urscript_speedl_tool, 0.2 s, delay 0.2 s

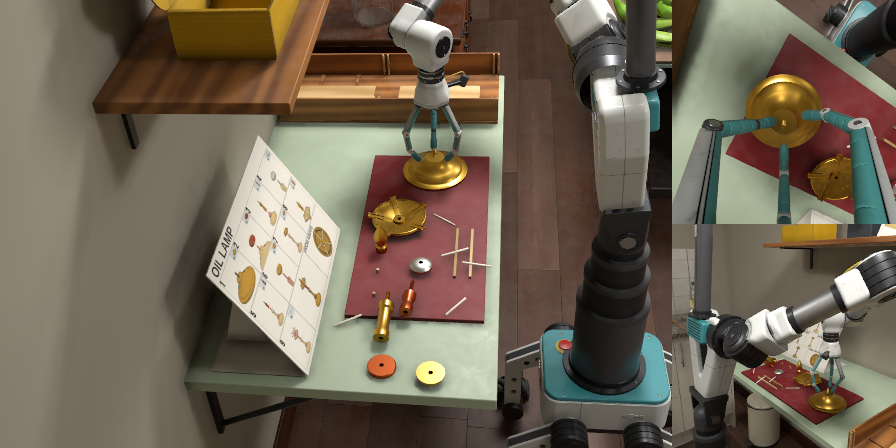R 108 1242 1678, 0 100 0, -13 0 -99, 50, tips 0 -20 196, 32 19 199, -32 19 200. Base. Camera 2134, -6 65 76, 100 10 0

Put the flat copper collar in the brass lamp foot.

speedl(in_tool([0.003, -0.001, -0.006, 0.00, 0.00, 0.00]), a=5)
rq_move(166)
set_thumb([0.000, -0.043, 0.008])
set_index([0.000, 0.000, 0.000])
set_middle([0.000, 0.000, 0.000])
set_base([0.000, -0.002, 0.00])
